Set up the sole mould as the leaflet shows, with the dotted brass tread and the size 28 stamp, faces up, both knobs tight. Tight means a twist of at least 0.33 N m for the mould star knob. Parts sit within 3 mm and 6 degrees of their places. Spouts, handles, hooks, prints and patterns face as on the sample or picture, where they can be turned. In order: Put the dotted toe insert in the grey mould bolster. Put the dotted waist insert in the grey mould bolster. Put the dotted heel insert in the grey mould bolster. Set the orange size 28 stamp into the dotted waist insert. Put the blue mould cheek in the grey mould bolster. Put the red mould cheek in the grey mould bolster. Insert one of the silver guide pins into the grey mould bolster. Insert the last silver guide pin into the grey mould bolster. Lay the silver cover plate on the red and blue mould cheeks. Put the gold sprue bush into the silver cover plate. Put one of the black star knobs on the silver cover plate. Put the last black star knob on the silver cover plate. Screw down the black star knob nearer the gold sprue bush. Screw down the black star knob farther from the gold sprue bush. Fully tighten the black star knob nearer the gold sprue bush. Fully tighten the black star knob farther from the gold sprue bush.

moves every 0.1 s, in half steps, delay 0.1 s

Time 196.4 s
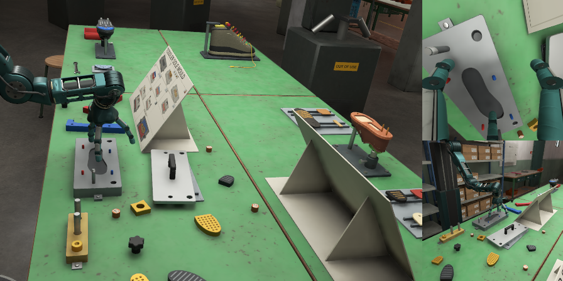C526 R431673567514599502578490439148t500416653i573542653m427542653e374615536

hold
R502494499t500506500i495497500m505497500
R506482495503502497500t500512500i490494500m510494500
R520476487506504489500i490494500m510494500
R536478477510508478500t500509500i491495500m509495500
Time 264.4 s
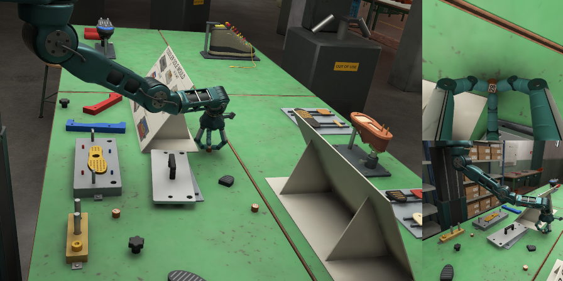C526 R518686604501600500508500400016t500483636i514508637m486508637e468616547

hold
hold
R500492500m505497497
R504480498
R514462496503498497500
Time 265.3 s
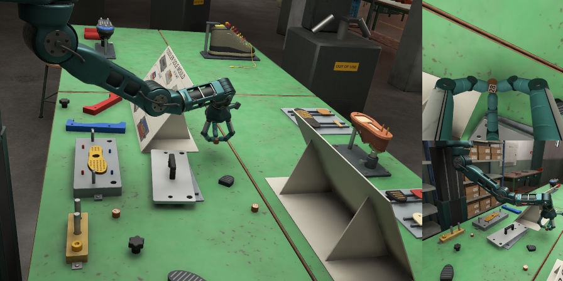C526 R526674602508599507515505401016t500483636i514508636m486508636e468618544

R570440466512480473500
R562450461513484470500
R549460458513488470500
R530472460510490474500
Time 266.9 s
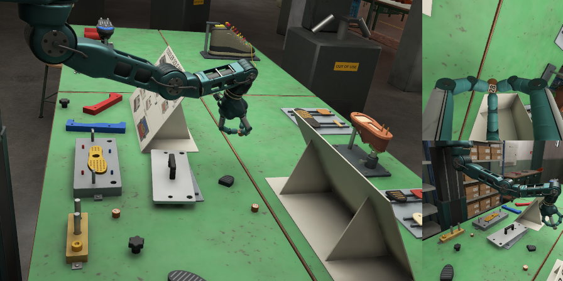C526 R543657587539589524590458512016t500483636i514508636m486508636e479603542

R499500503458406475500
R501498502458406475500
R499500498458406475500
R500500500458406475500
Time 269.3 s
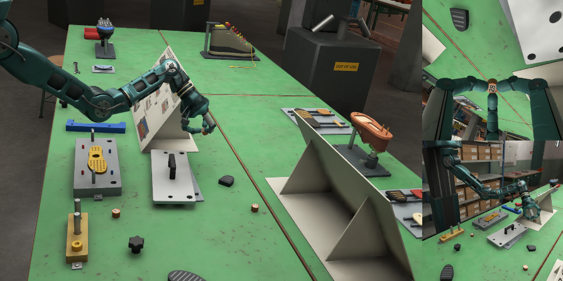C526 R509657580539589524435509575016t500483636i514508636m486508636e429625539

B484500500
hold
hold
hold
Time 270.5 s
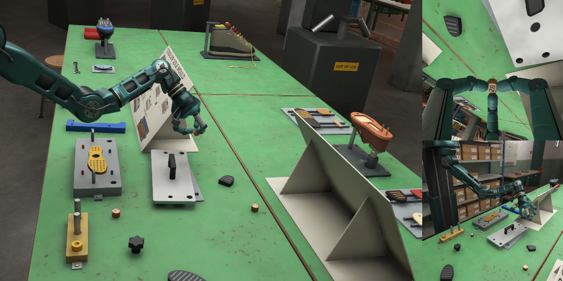C526 R503657578539589524434509575016t500483636i514508636m486508636e420626537

R467492475493488499500
R451494469490484502500
R431498467485478507500
R413500467483474510500
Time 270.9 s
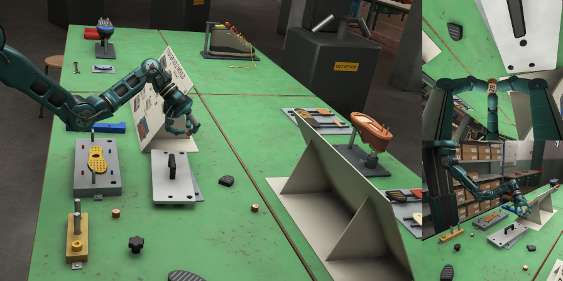C526 R495656573537590522428513568016t500483636i514508636m486508636e416632534

R401504470483474512500
R396508472484476514500
R393512476485476515500
R394514479485474515500
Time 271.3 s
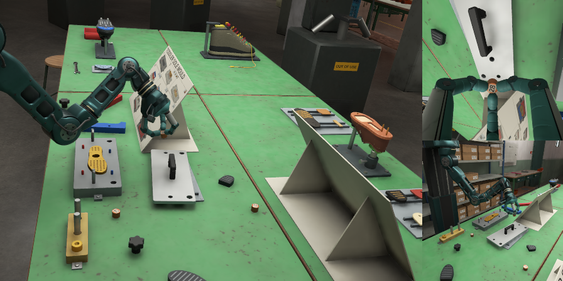C526 R474657567526595517415514552016t500483636i514508636m486508636e406641529

R395518481485474515500
R393518482485474515500
R394520484487472515500
R394522484487472515500
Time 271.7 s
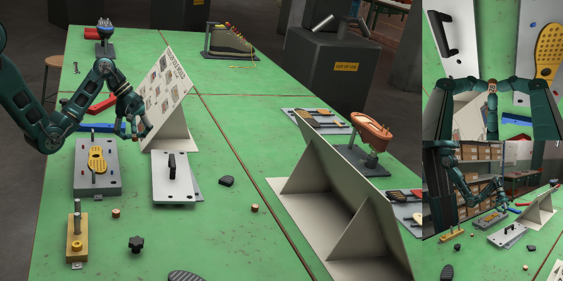C526 R448661562512599510405508530016t500483636i514508636m486508636e392649523

R399526484487472515500
R404528486486472513500
R422532487490474511500i495496496m505496497
R441534491493480508500
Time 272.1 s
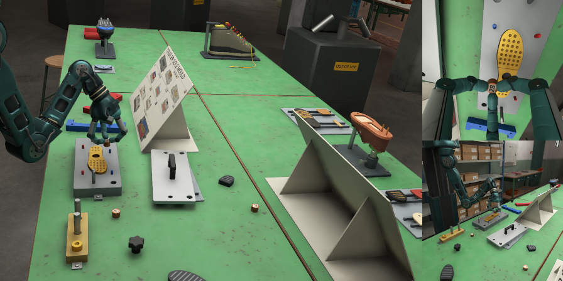C526 R428667558502600502401502510016t500483636i514508636m486508636e382653516

R467530495496490506500
R488522499499496503500
R498512501
hold
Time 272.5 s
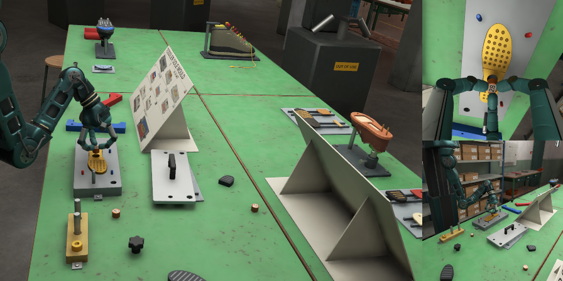C526 R423672557500600500400500505016t500483636i514508636m486508636e380654512

hold
hold
R502506499500502500500
R502512499
R502516499
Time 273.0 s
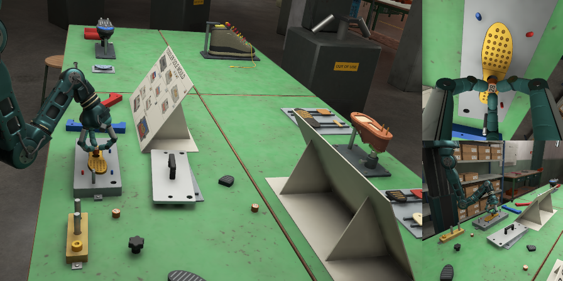C526 R423673557500600500400500506016t500483636i514508636m486508636e379654512

R500518500
R500518500500502500500
R500518500
R500516500i495496496m504496496
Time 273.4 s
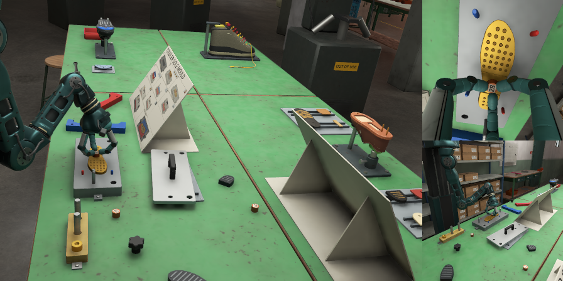C526 R423677557500600500400500506016t500483636i514508636m486508636e378655510

R500512500i495496496m504496496
Ri495496496m504496496
Ri495496496m504496496
Rt500502499i495496496m504496497
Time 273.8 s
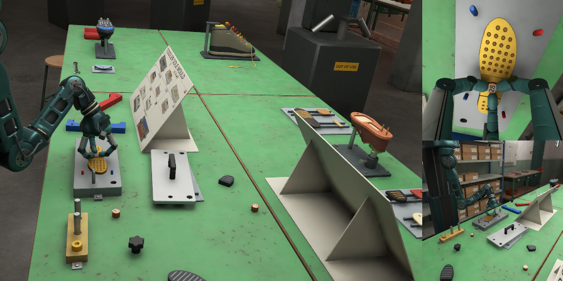C526 R423679557500600500400500506016t500483636i514508636m486508636e378655509

Ri495496496m504496497
Ri496497497m503497497
Rt500501500i499499499m501499499
Rt500499500i501500500m499500500
Rt500498500i501501500m499501500
Rt500497500i502501500m498501500
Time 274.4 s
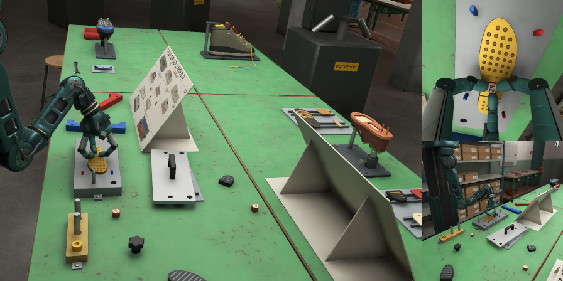C526 R423679557500600500400500506016t500483636i514508636m486508636e378655509

Ri503502500m497502500
hold
hold
hold
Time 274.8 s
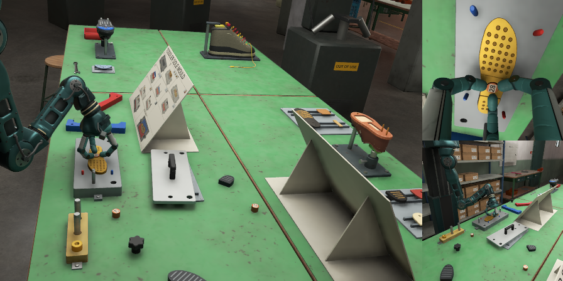C526 R423679557500600500400500506023t500480636i517510636m483510636e378655509

hold
R500486500
R500472500
R500464500
R499466498
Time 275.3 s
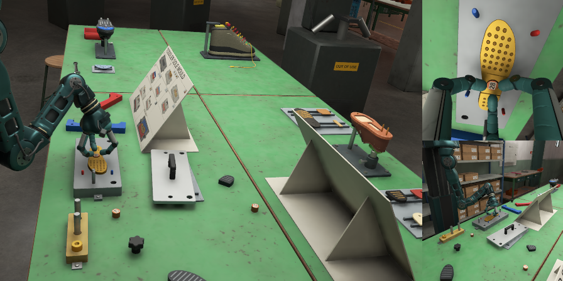C526 R424676557500600500400500506023t500480636i517510636m483510636e378655510

R500480500
R500494500
hold
hold
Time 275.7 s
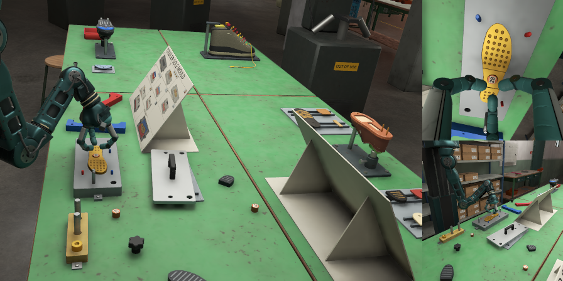C526 R423672557500600500400500506023t500480636i517510636m483510636e380654513

Rt500497503i502501503m497502503
Rt500484511i514508512m486508512
Rt500465517i534520518m466520518
Rt500447514i548528514m452528514
Rt500452506i543525505m457525505
Rt500469499
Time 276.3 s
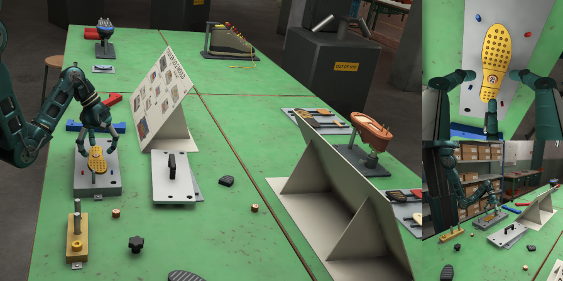C526 R423672557500600500400500506089t500447654i546527654m454527654e380654513

Rt500487497
hold
hold
Rt500499500
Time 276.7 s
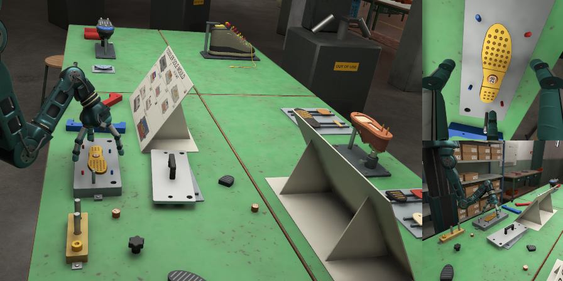C526 R423672557500600500400500506148t500416652i572542653m428542653e380654513

R500496500t500508500i497498500m503498500
R498488505505500498500t500514501i492496500m508495500
R495482513510502493500t500512500i490494500m510494500
R491478524518504486500t500508500i491495500m510495500
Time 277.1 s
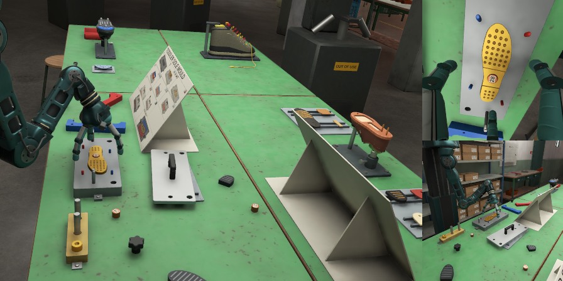C526 R423671558501600501400501506141t500423653i569540653m431540653e380654513

R490476531524506480500t500505499i491495499m509495499
R488478536530506480500t500504500i491495500m509495500
R487480539533508481500t500505500i491495500m510494500
R486482537535508484500t500506500i490494500m511494500
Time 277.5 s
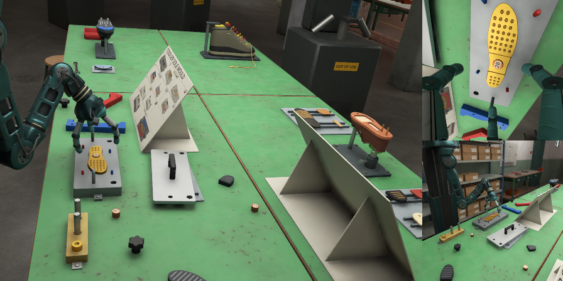C526 R421665566515597521402513512114t500433652i556532653m444532652e375655509

R488482536534506487500t500507500i490494500m510494500
R488484536534506487500t500508500i490494500m510494500
R489486538536506486500t500508500i490494500m510494500
R489488538536506488500t500508500i491495500m504497500
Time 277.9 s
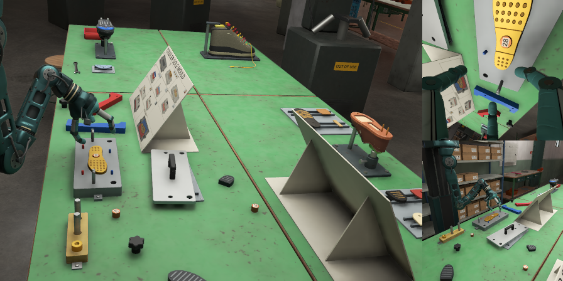C526 R419662573525588540404518520094t500440653i546527653m455526653e373656505

R490490535537504490500t500508500i496497500m504497500
R490492535537502490500t500508500i496498500m503498500
R489498540534502493500t500506500i499500500m501500500
R491508552524504505500t500503500i493496499m506497499
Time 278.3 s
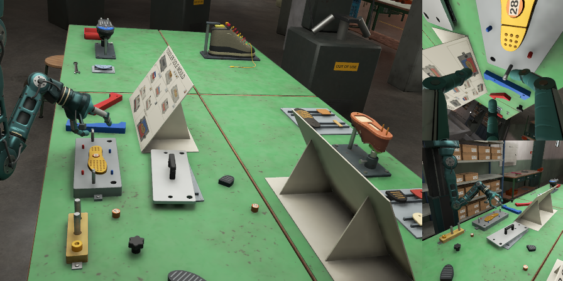C526 R417659582534572561406519529077t500450653i539522653m461523653e370656497

R494518560510504513500t500502500i499499500m502499500
R496520554490504517500i499499500
R496520545477504521500t500506499i496498499m505497499
R495518544470504522500t500503500i501501500m499500500
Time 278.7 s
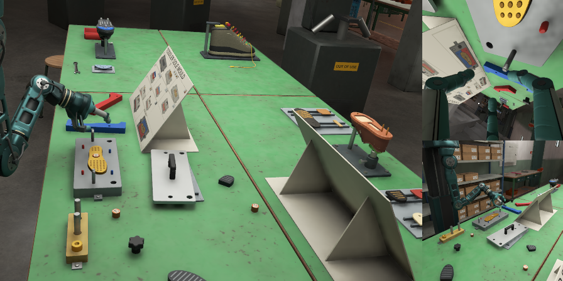C526 R415662594530571564406510533069t500454653i536521653m464521652e372655509

R494516546469502523500t500503500
R493514549466502522500
R492514550468502521500
R491516552467504519500
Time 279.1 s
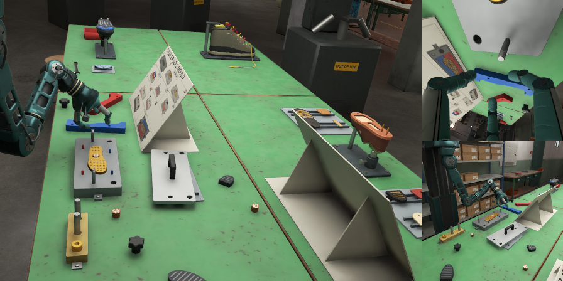C526 R413666604518588544406502534067t500457652i536521653m464521652e376648531

R491516554466504517500
R490514555466504517500
R491516552467504515500
R492518550468504512500
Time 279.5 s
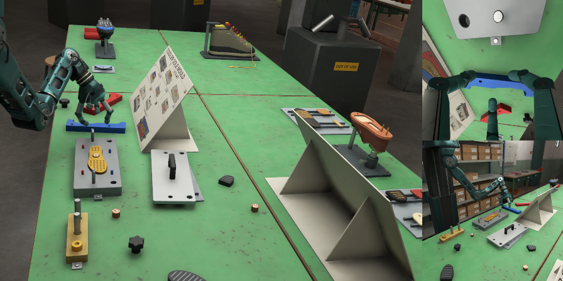C526 R411670613508597523407499536068t500457652i536521653m463521652e379639546

R492520545472504510500
R492522532479504507500
R495524518487502506500
R498516505
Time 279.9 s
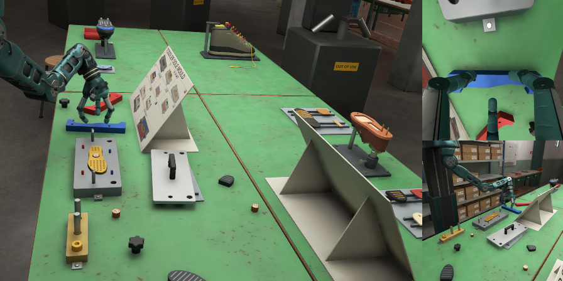C526 R409674622501600503408500539068t500457652i536521653m463521652e381622563

R500506500498500501500
hold
R500500500
hold
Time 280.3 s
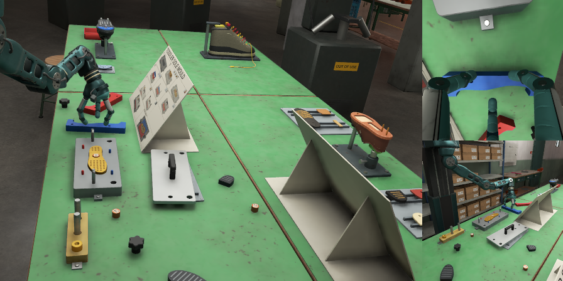C526 R409676623500600500408500539068t500457652i536521653m463521652e382619565

R502506499
R502514499502500499500
R500522500
R500526500
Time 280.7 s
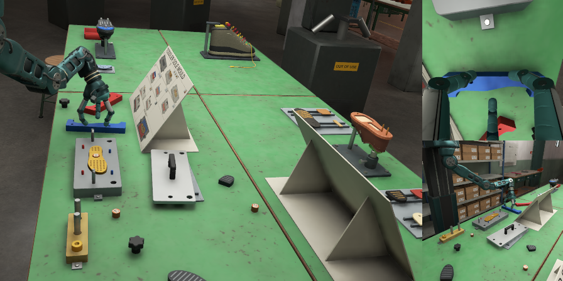C526 R409677623500600500408500539068t500457652i536521653m463521652e382620565

R500524500
R500520500
R500510500
hold
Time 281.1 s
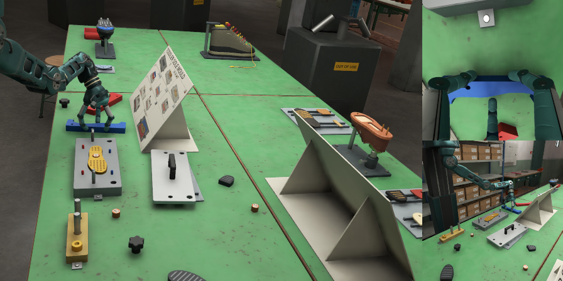C526 R409682623500600500408500539068t500457652i536521653m463521652e382619565

R500500500
Rt500505500i496497500m504498500
Rt500510500i491495500m509495500
Rt500512500i489494500m510494500
Rt500512500i489494500m510494500
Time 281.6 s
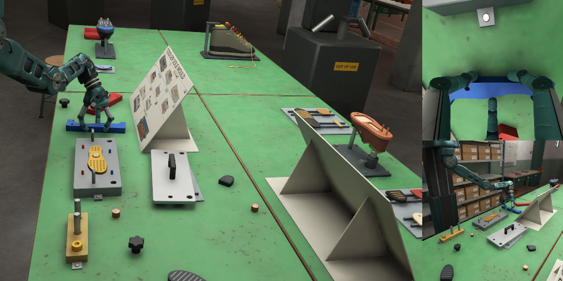C526 R409683623500600501408500539060t500462652i533519653m466520652e382619565

Rt500501500i493496500m507496500
Rt500504498i493496497m506496497
Rt500510495i487492493m515491493
Rt500516494i481489490m520488490
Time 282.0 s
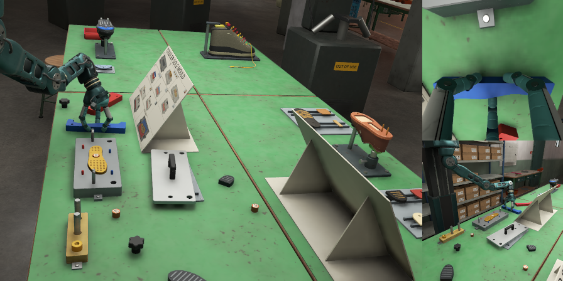C526 R409683623500600501408500539047t500468653i527516653m472516653e382619565

Rt500514495
hold
hold
R500490500i488493494
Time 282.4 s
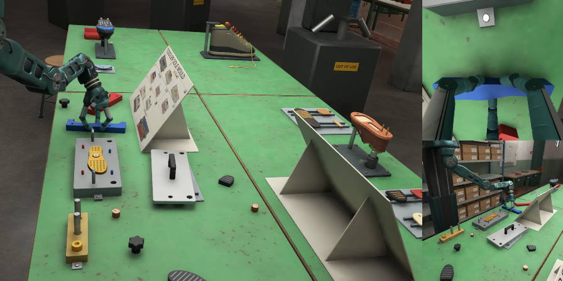C526 R409683623500600501408500539039t500474650i521512650m471517652e382620565

R501480502500502500500
R504472500505506498500
R508468499515510495500
R509470496522514495500
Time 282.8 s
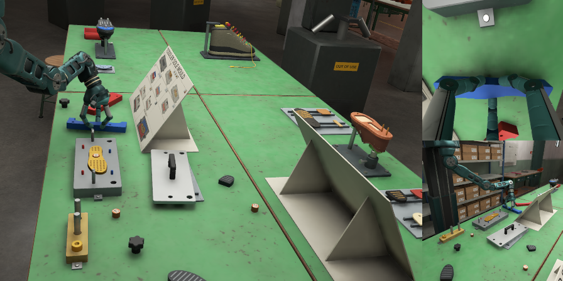C526 R409681624501600502409500541036t500477650i518511649m470517653e382620564

R512462497525516493500
R515476495527518492500t500507499i491495497m515491494
R517486499530518493500t500506499m507496499
R515488500526518495500t500492506i512507509m488507509
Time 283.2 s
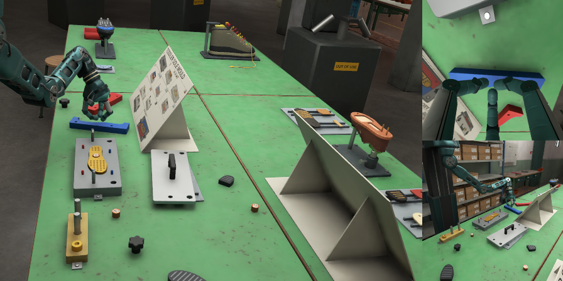C526 R413674624508597522415495552005t500485647i508505644m492504644e381631556

R508490499516510497500i513508508m487507508
Rt500490505m488507507
hold
hold
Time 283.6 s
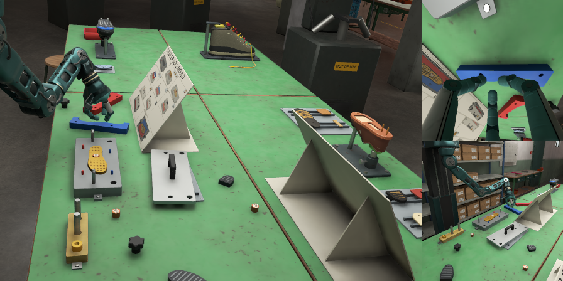C526 R414672624511594532418491557027t500477652i519511652m482511652e381633553

R501492502496500502500t500496500i505503500m495503500
R499486503492498501500t500490500i509505500m491505500
R501492506483496506500t500485500i513508500m487508500
R500504509475496509500t500485500i514508500m486508500
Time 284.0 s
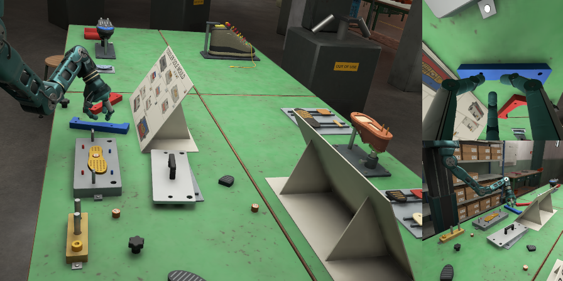C526 R414671624510596527418492556041t500470653i525514652m475514653e382629557

R500508509477496508500
R498506505485496505500t500495500
hold
hold
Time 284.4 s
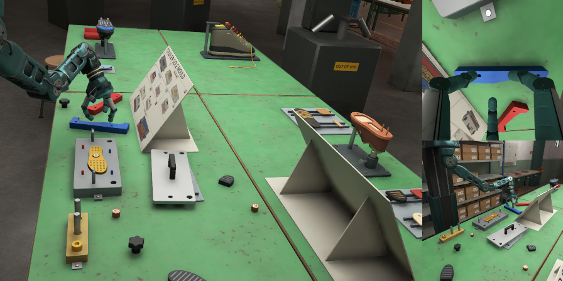C526 R414672625505599514416496555067t500458653i536521652m464521653e383623562

hold
hold
R501500502
R501498502
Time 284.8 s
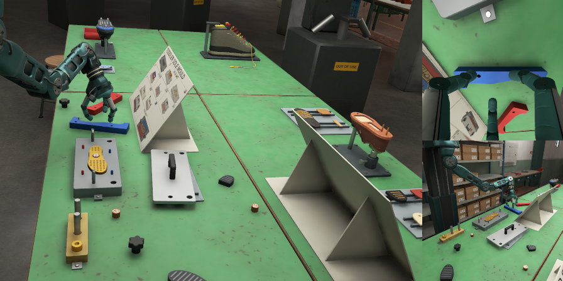C526 R414672625505599514416496554068t500458653i537521652m463521653e383622563

Re500512504
Re500522504
Re501526506
R500498500e501522506
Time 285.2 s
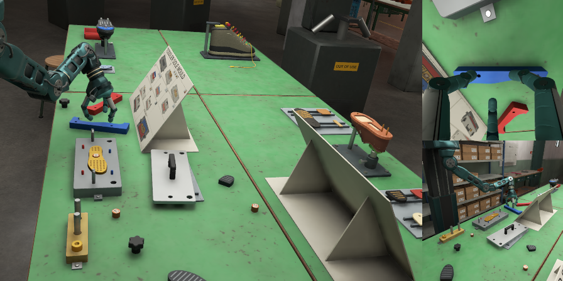C526 R414672625505599514416496555068t500458653i537521652m463521653e384626563

Re501520506
R500502500e500514504
R500500500e501506502
hold
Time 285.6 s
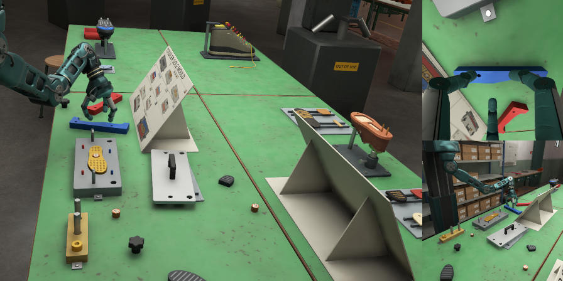C526 R414672625505599514416496554068t500458653i537521652m463521653e384629564

hold
hold
R496504500496500502500
R494504501490498502500
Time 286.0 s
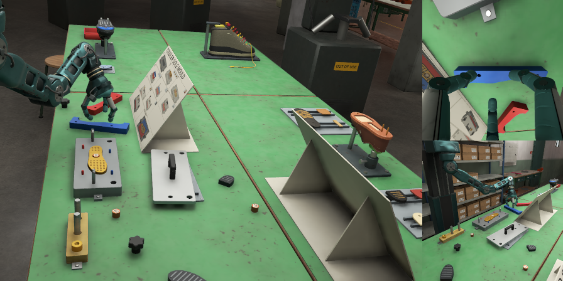C526 R414672625504599514416496555068t500458653i537521652m463521653e384628564

R489506505485498505500
R485508507481498506500
R488516503485498505500
R494520501492500501500
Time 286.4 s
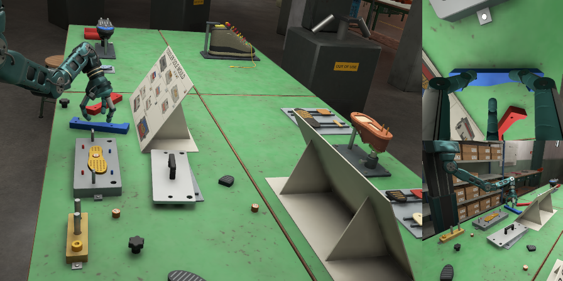C526 R411674626501600502416500554068t500458653i537521652m463521653e384620570

R498516501498500501500
hold
hold
hold
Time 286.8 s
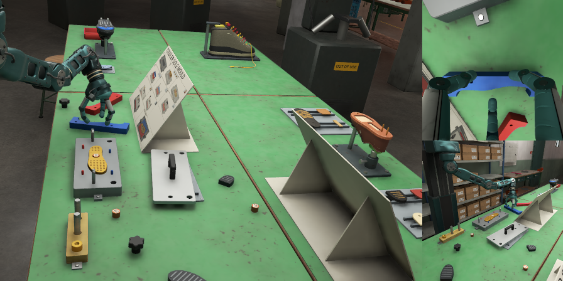C526 R411676626500600500415500553068t500458653i537521652m463521653e384619570

R500508500
R500516500
R500522500
R500524500
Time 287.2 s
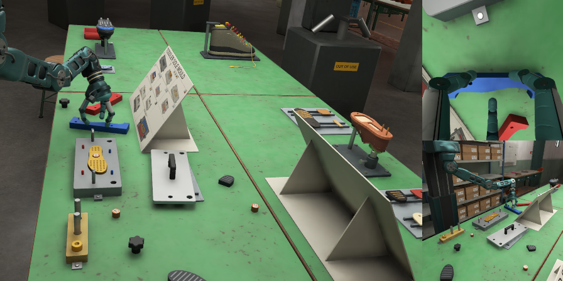C526 R411679626500600500415500553068t500458653i537521652m463521653e384619570

R500522500
R500518500
R500510500
hold
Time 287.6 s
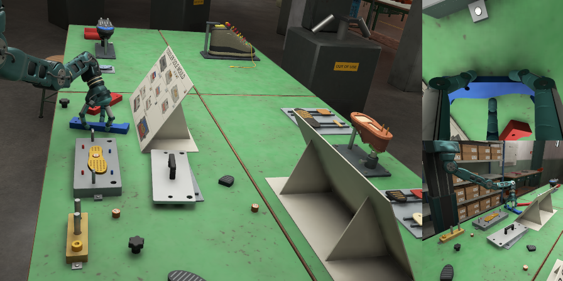C526 R411683626500600500415500553068t500458653i537521652m463521653e384618571

hold
Rt500503500i498499500m503498500
Rt500509500i493496500m507496500
Rt500512500i490494500m511494500
Rt500512500i490494500m511494500
Rt500511500i490494500m511494500
